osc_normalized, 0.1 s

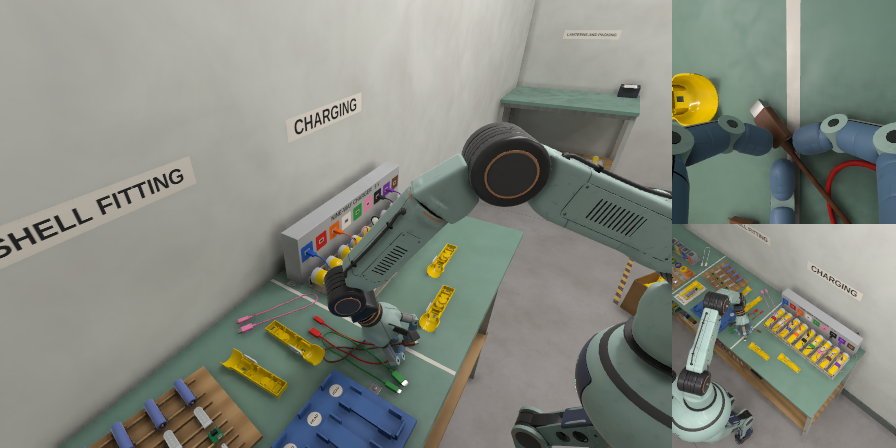R 400 163 6, -30 -45 -84, 48 69 -54, 17, tips 0 -17 132, 15 7 132, -14 7 132. Base. Camera 182 675 679, 52 -67 -53, -81 -59 -4

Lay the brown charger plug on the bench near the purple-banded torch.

[0.000, 0.000, 0.000, 0.000, 0.000, 0.000, 0.87, 0.000, 0.000, 0.000, 0.000, 0.000, 0.000, 0.000, 0.000, 0.000, 0.000, 0.000, 0.000]
